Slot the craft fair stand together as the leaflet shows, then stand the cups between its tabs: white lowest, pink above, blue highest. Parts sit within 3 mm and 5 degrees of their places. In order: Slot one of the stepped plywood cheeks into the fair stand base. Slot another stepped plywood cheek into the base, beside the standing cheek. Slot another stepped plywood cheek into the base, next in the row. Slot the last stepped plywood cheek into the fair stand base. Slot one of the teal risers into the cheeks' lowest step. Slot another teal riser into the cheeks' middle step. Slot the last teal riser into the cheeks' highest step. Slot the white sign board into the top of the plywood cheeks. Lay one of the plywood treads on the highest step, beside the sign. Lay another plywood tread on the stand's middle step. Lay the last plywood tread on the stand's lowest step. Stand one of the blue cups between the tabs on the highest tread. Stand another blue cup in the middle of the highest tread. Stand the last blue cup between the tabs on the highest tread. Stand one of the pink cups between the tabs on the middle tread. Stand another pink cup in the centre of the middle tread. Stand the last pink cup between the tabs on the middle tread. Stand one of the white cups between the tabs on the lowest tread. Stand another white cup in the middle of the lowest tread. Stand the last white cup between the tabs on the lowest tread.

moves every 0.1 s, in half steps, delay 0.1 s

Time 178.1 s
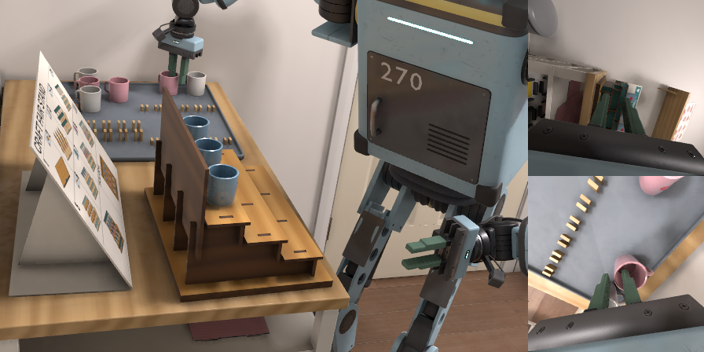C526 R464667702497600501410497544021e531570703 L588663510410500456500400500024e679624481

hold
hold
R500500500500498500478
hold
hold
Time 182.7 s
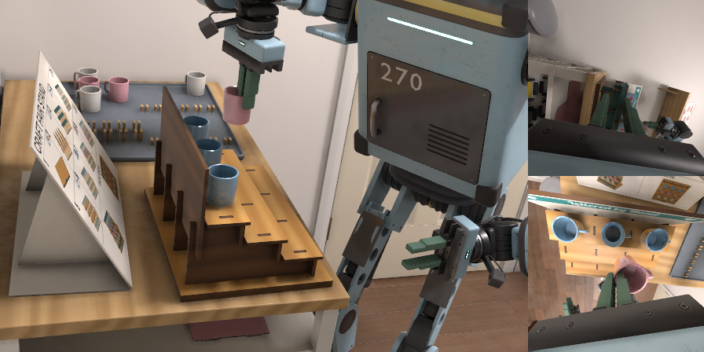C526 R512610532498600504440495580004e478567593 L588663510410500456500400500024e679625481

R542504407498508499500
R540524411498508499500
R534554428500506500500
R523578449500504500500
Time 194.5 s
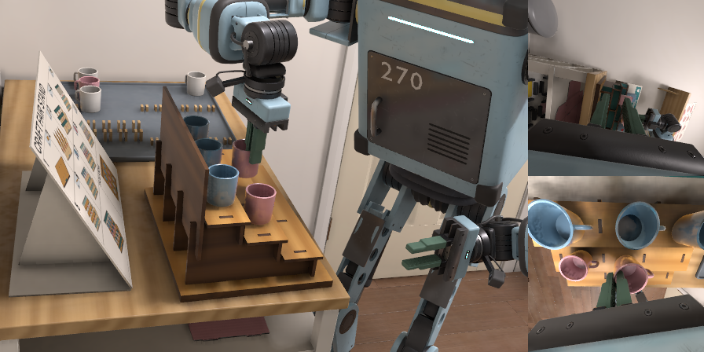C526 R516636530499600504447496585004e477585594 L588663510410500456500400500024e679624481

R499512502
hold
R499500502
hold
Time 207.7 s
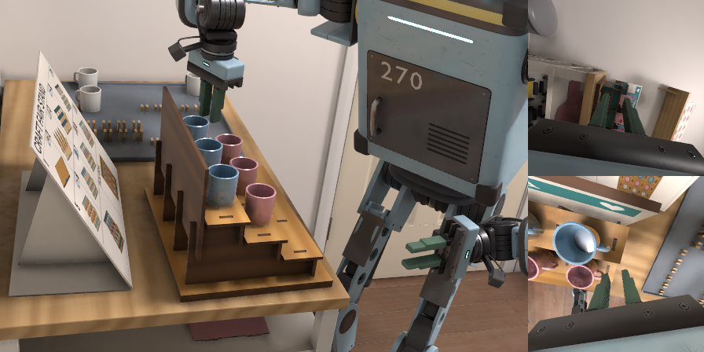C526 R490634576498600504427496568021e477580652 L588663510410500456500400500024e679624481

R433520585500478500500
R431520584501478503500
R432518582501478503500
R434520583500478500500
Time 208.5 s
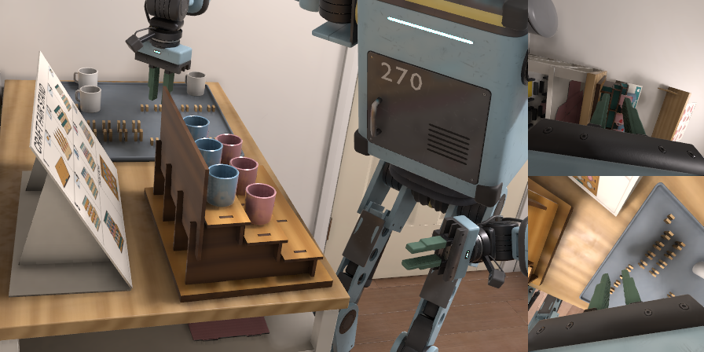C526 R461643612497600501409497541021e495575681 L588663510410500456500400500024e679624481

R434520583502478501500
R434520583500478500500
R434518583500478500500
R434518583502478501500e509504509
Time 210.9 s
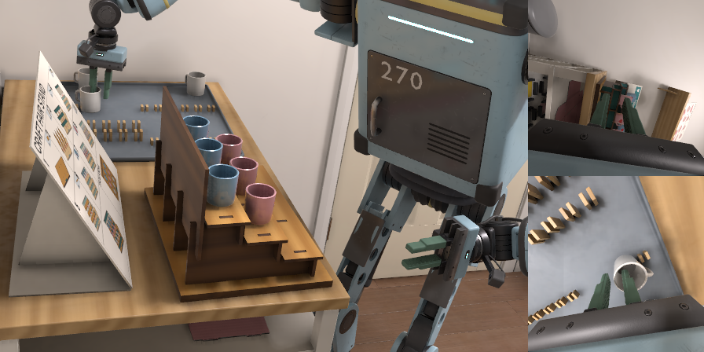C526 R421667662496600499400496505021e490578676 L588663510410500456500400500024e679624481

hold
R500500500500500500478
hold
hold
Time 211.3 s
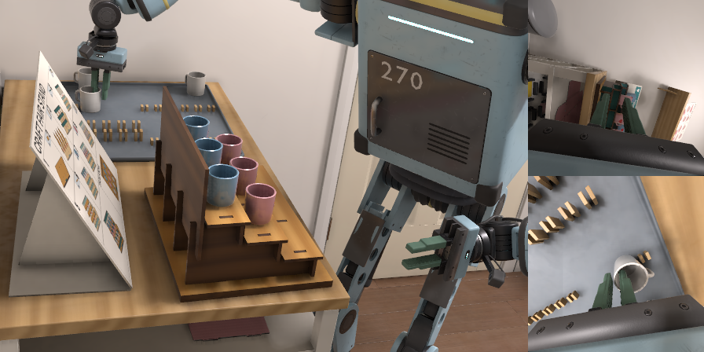C526 R421667662496600499400496505005e490578676 L588663510410500456500400500024e679624481

hold
hold
hold
R501476498
R509454491500502500500
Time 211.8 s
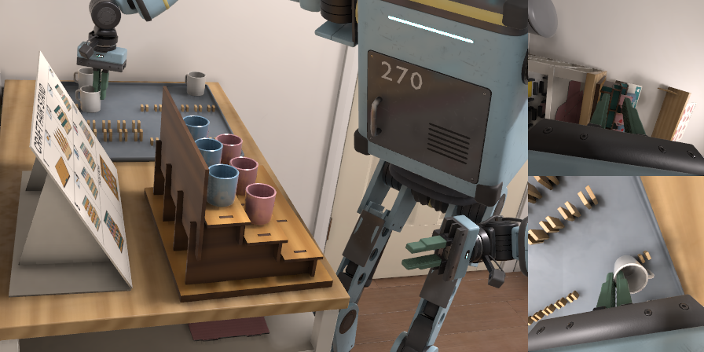C526 R421666661496600499400496504004e491577677 L588663510410500456500400500024e679624481

R536452469500508500500e530490535
R562462444500512500500
R574468432500514500500
R577470431500514500500
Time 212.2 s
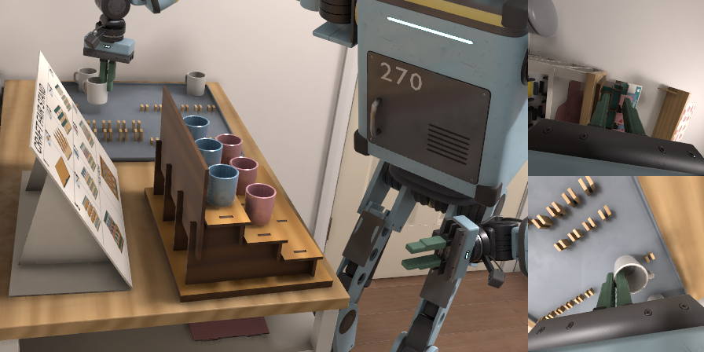C526 R430657653496600500401496511004e498574684 L588663510410500456500400500024e679624481

R578472429499514497500
R575472430499514497500
R577472427498514499500e513498511
R579472428500514500500e506502505
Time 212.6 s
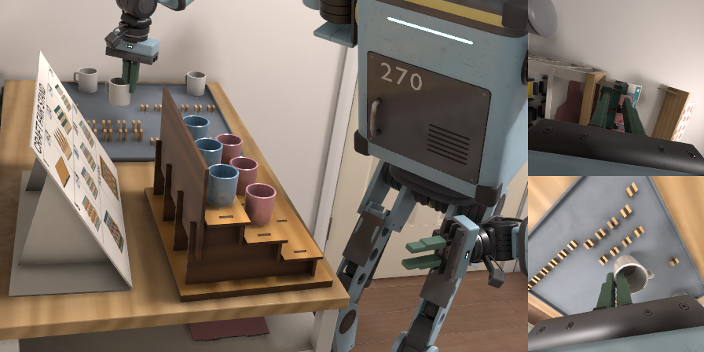C526 R447650638496600501402496521004e502572688 L588663510410500456500400500024e679624481

R576472428500514500500
R577472427499514497500
R575470426499514497500
R572470424499514497500
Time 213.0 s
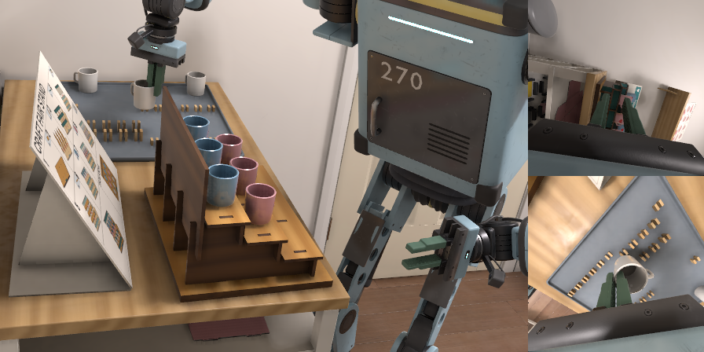C526 R463644622496600501405496531004e501572687 L588663510410500456500400500024e679624481

R571470421498514499500
R567470420500514500500
R564468416501516498500
R561468414499516497500
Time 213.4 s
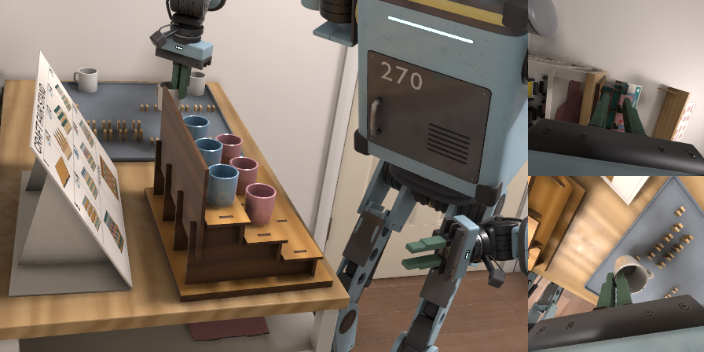C526 R478637606496600502409496541004e492574678 L588663510410500456500400500024e679624481

R559468413498516499500
R558468415500516500500
R560468411500516500500e444514394
R558468411499516497500e451506388
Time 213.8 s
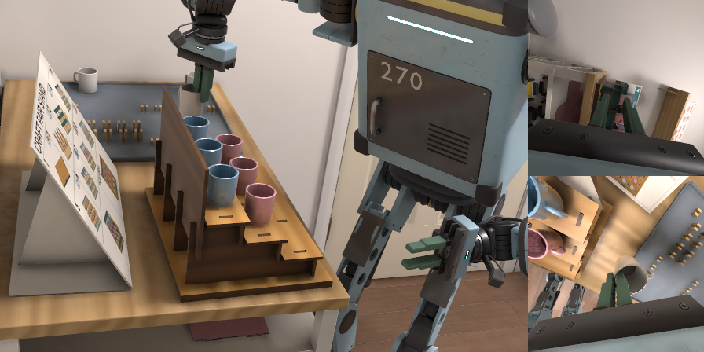C526 R491630587497600503415496552004e479579658 L588663510410500456500400500024e679624481

R558466411499514497500e459500381
R559466413500514500500
R558466415500516500500
R557468412500516500500
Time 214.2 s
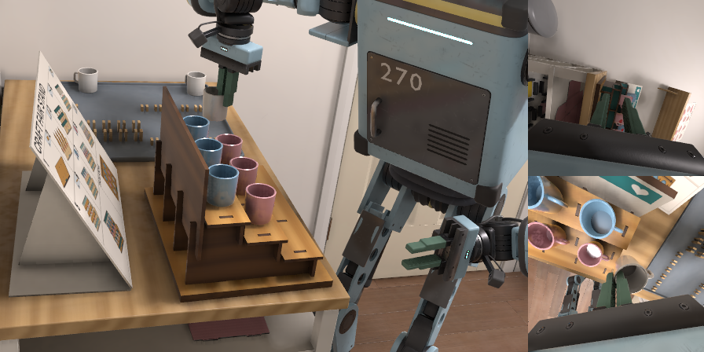C526 R503623568497600503421496561004e472578632 L588663510410500456500400500024e679625481

R557468412500516500500
R559468413498516499500
R559468413499516497500e518478388
R558468415501514498500e526460394
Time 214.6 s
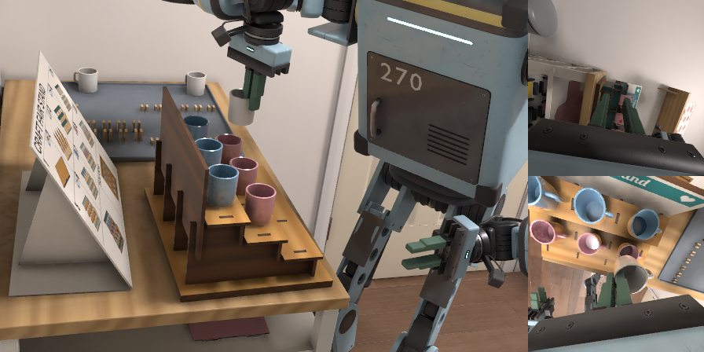C526 R516616550498600504429496570004e473575605 L588663510410500456500400500024e679624481

R557470412500514500500e534450401
R556476414500516500500e540462406
R557488412498516499500
R556506414500514500500
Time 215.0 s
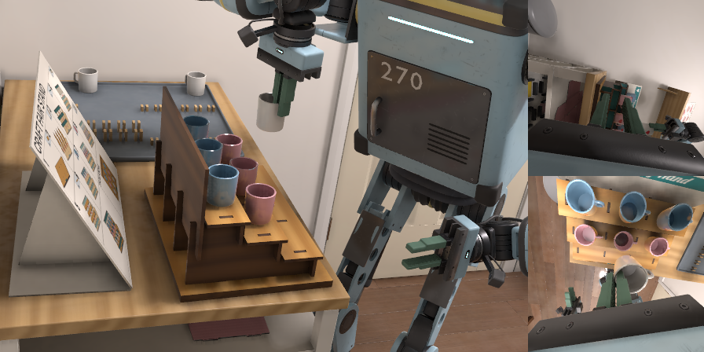C526 R528610531499600505438495578004e482567584 L588663510410500456500400500024e679624481

R552534423500514500500
R544564435497512501500
R529588456497508501500
R515600474e515548479
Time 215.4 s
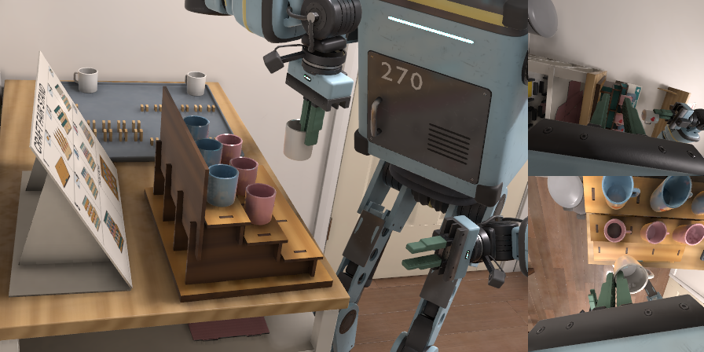C526 R539620515499600505445495584004e491573570 L588663510410500456500400500024e679624481

R505608489500502500500e506552492
R502604496
R500586500e503558504
R499562502
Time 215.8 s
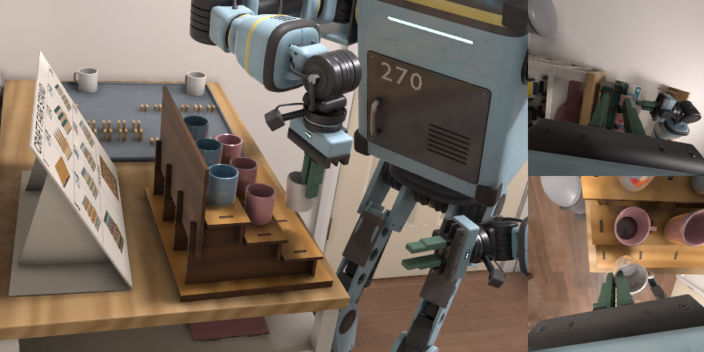C526 R540642512499600505447495584004e493585569 L588663510410500456500400500024e679624481

R499534502
hold
R500500500
hold
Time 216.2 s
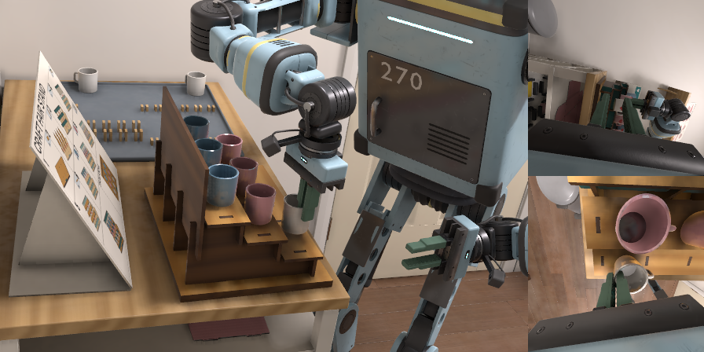C526 R540648512499600505447495585004e493588569 L588663510410500456500400500024e679624481

hold
R499508502500496500500
R499518502498492499500
R497520501
R498514499499496502500
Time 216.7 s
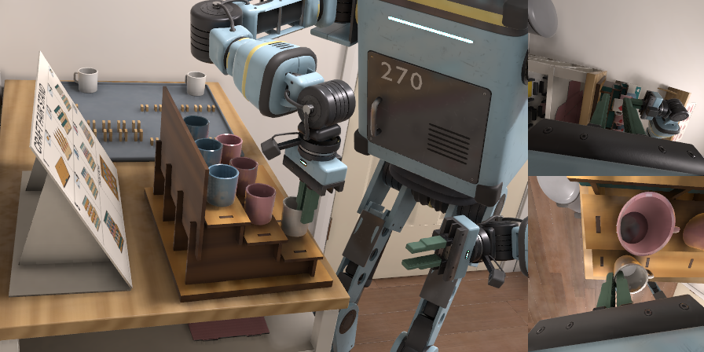C526 R540651513499600504444496583004e492590570 L588663510410500456500400500024e679624481

R500508500
R502502501500500500500
hold
hold
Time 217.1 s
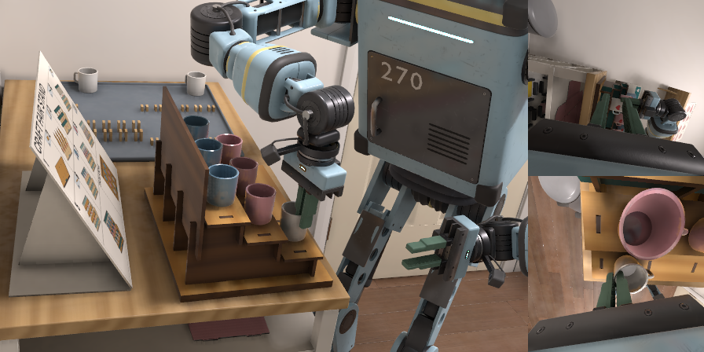C526 R540652513498600504443496582004e493590570 L588663510410500456500400500024e679624481

R500502500500500500517
hold
hold
hold
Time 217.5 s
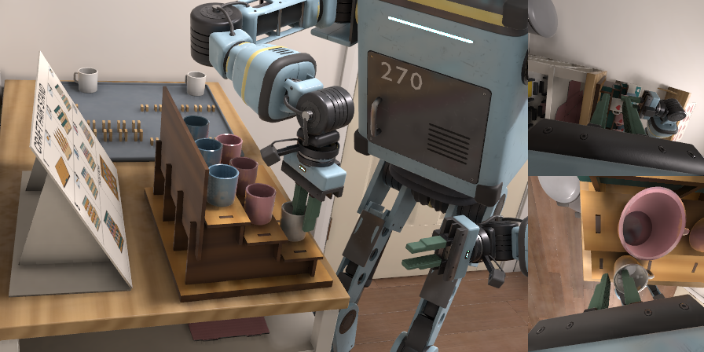C526 R540653513498600504443496582021e493590570 L588663510410500456500400500024e679624481

R500496500
R500474500
R500448500
R500420500
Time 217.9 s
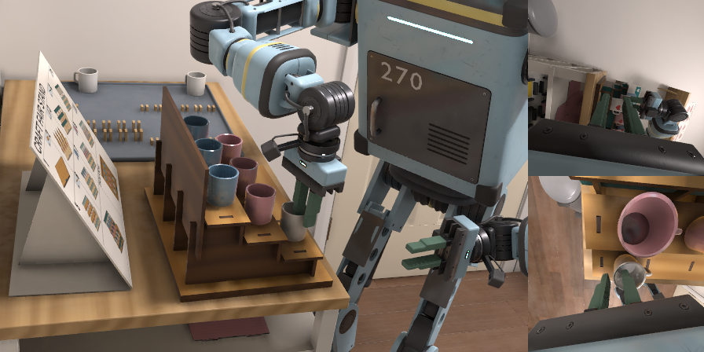C526 R540647513498600504443496582021e492587570 L588663510410500456500400500024e679624481

R498402504
R487398516501498498500e484442514
R474408534501494498500
R455440558500490500500
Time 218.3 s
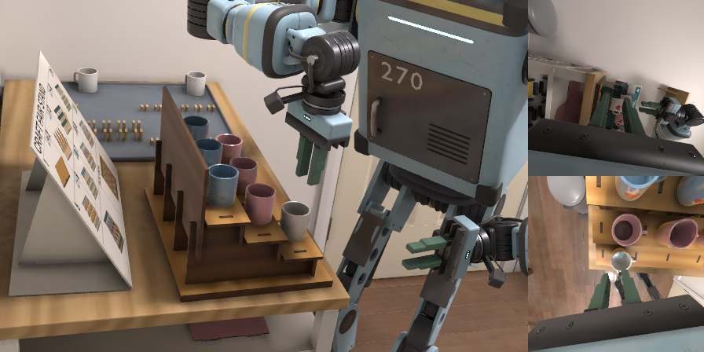C526 R537626516499600504441496581021e489576573 L589663510410500456500400500024e679624481

R440476575500488500500
R434502583500488500500
R433516585502488501500
R432522587502486501500e459508605
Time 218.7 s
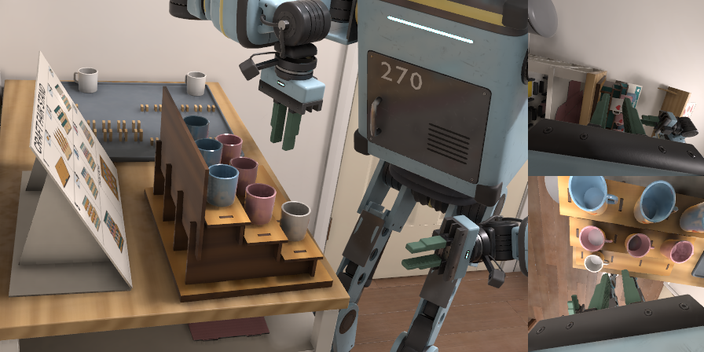C526 R524624534498600503434497575021e478577592 L588663510410500456500400500024e679624481

R433522585502486501500
R433522585500486500500
R433522585500486500500
R433520585502488501500
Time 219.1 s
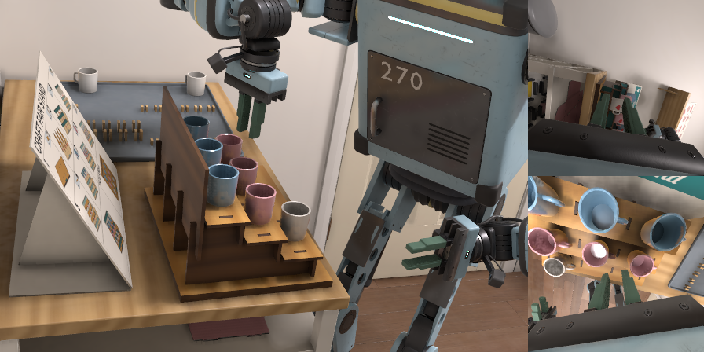C526 R509629552498600502426497568021e472579617 L588663510410500456500400500024e679624481

R435522586502488501500
R434522588500486500500
R434522588500486500500
R436522589501486503500
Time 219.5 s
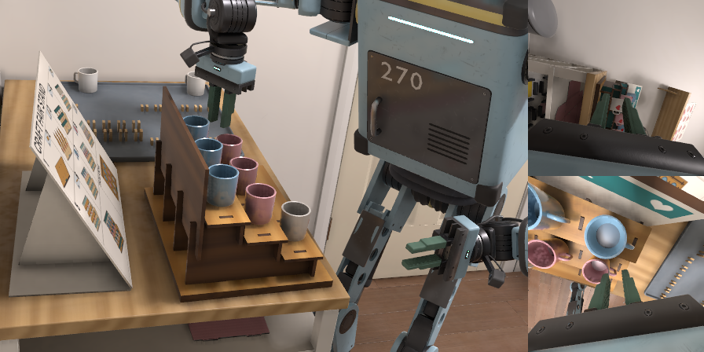C526 R495634571498600502420497560021e474580643 L588663510410500456500400500024e679624481

R441522591501486503500
R445522593502486501500
R448522595500486500500
R451522598500486500500
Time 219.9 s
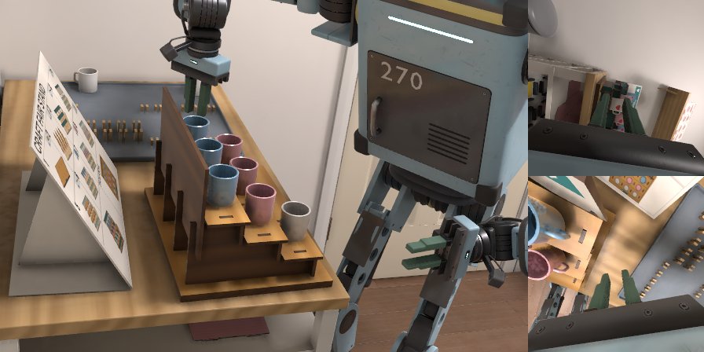C526 R483639591498600502414497551021e483578667 L588663510410500456500400500024e679624481

R454522600502486501500e559486588
R457522599502486501500e563488579
R459522600500486500500e568488574
R460522603500486500500
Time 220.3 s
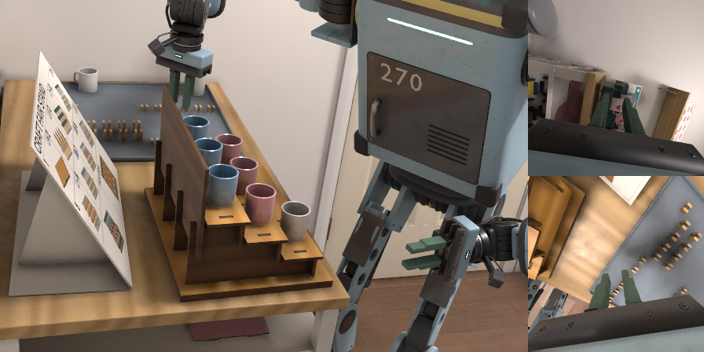C526 R474644612497600501409497542021e497575684 L588663510410500456500400500024e679625481

R461524601502486501500
R460524603502486501500
R463522600500484500500e550490534
R462522602500484500500e546496530
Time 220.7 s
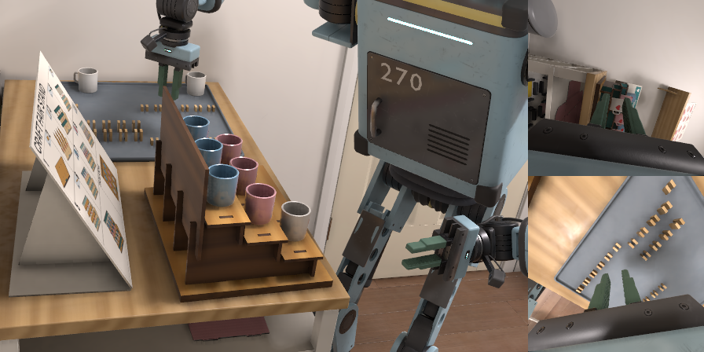C526 R465649634498600501405497532021e510571693 L588663510410500456500400500024e679624481

R461522601502486501500e539496524
R461522601502486501500e531496518
R464522594500486500500e521496511
R471524575500490500500e511500505
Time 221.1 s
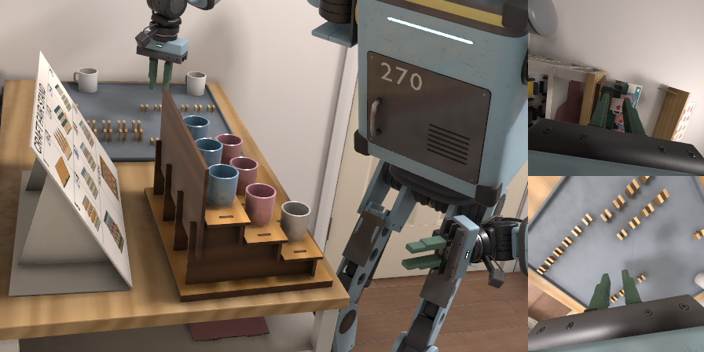C526 R457653655497600500402497522021e516571697 L588663510410500456500400500024e679624481

R481526551502492501500e502504501
R490514524
hold
R500500500
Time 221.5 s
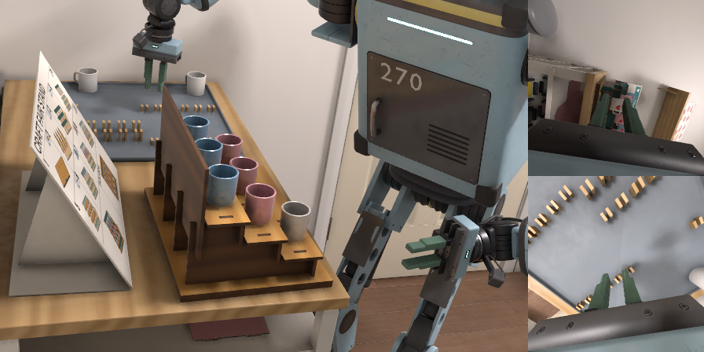C526 R454657662497600500402497518021e517571698 L588663510410500456500400500024e679625481

hold
B500500499
B498500490
B494499473
B490498456
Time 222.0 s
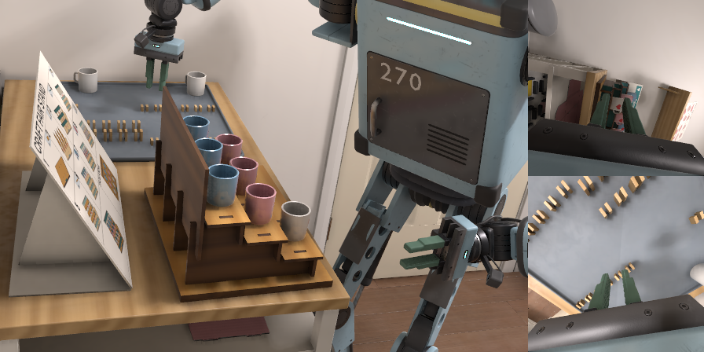C526 R457657668497600501402497522021e521571702 L586663511409501459499400500024e675625480

B488498444
B487498440
B488498444
B490498453
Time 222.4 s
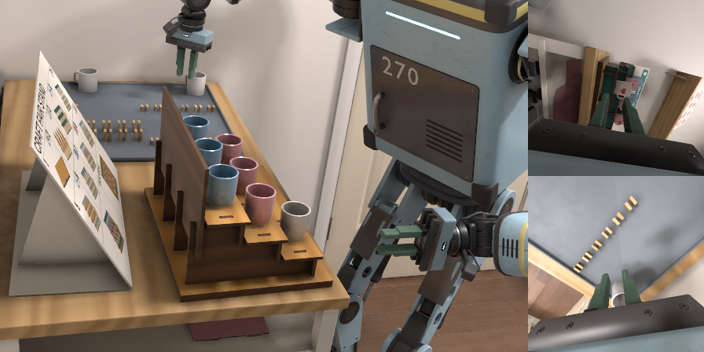C526 R476657699497600501408497538021e544571720 L575663522403500475500400500024e658625475

B494499470
hold
hold
hold
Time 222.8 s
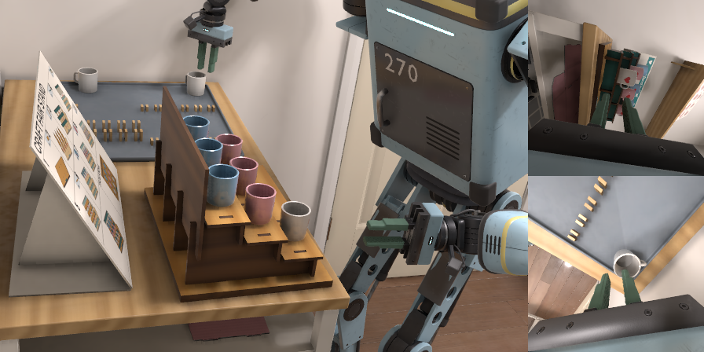C526 R482657707497600501410497543021e552571725 L572663525402500480500400500024e652625474

hold
hold
hold
hold
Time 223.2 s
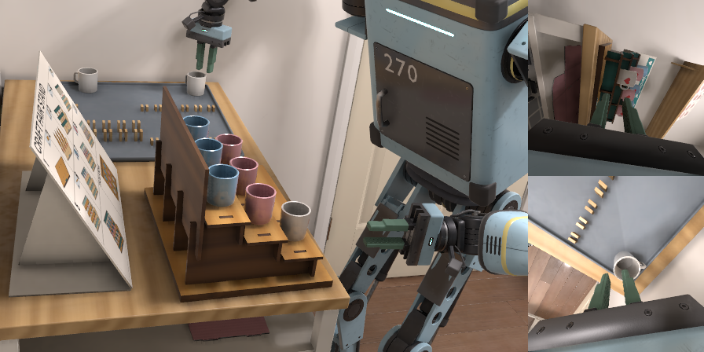C526 R482657707497600501410497543021e551571725 L572663525402500480500400500024e652625474

R500504500
R500518500
R502534501
R502544501
R499542502
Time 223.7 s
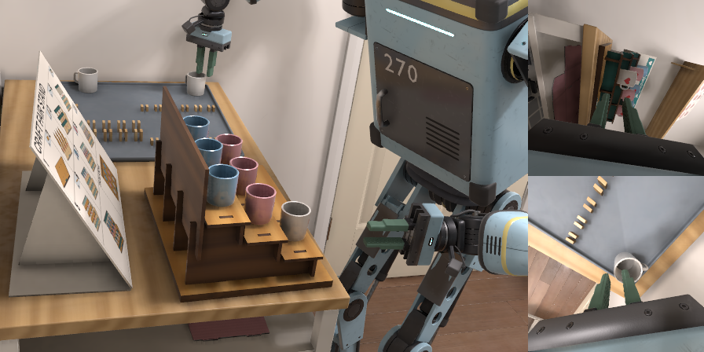C526 R482662707497600501410497543021e549572724 L572663525402500480500400500024e652625474

R499524502
R500508500
hold
hold
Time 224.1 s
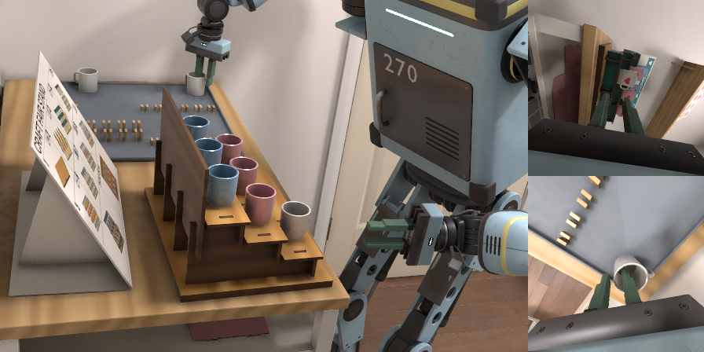C526 R482667707497600501410497543021e547572724 L572663525402500480500400500024e652625474

R500500500500500500478
hold
hold
hold
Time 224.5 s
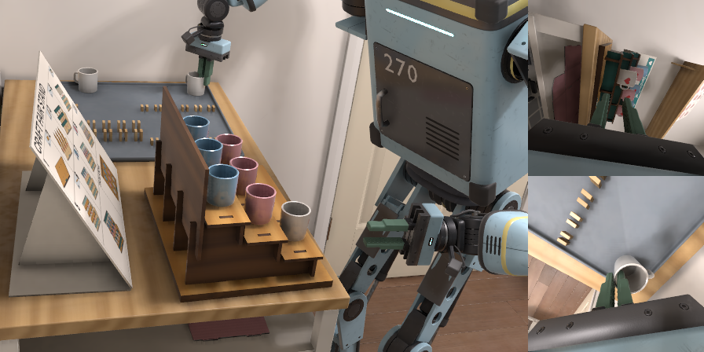C526 R482667707497600501410497543005e547572724 L572663525402500480500400500024e652625474

hold
hold
R500474500
R501452494e526496506
R510448462499504502500
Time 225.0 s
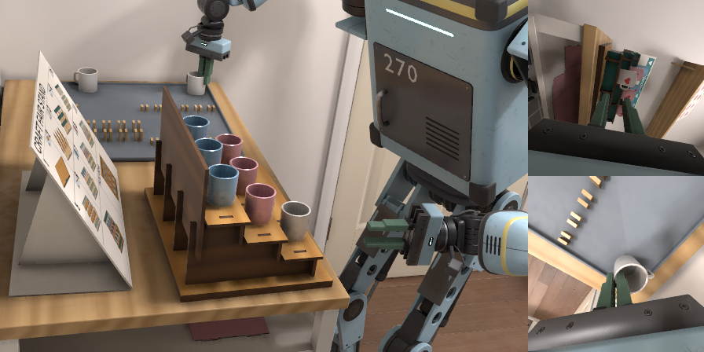C526 R482663707497600501410497543004e550572725 L572663525402500480500400500024e652625474

R520458429499508502500
R526474408500508500500
R526488399501510498500e481502497
R527494393498510499500e473508496
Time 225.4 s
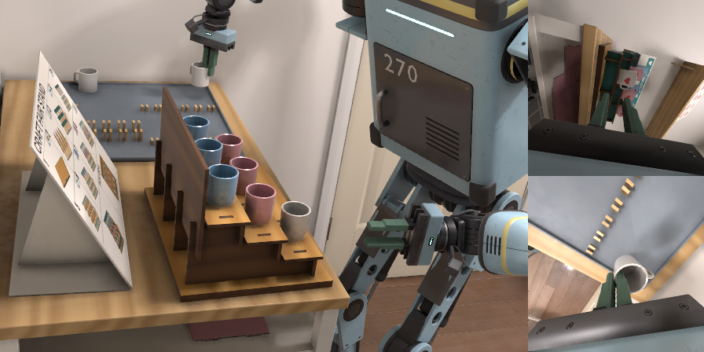C526 R487656692497600502412496548004e550571725 L572663525402500480500400500024e652624474

R530494392498510499500e464508491
R530494394500510500500e455510487
R529492394500510500500e445514481
R528492395498510499500e439514479
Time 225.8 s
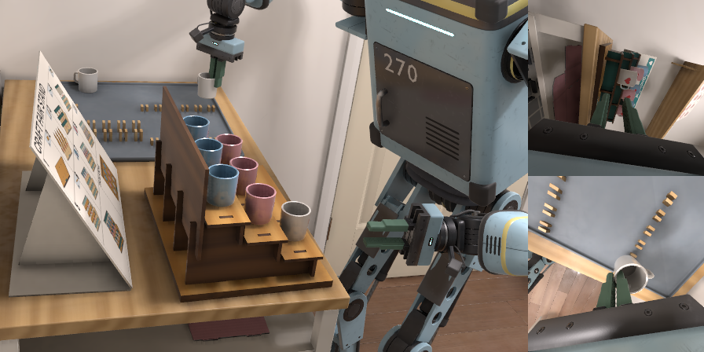C526 R493654669497600502416496554004e540573722 L572663525402500480500400500024e652625474

R528494395498510499500e428518469
R529494394500510500500e418518459
R529494394500510500500e412520447
R530494394498510499500
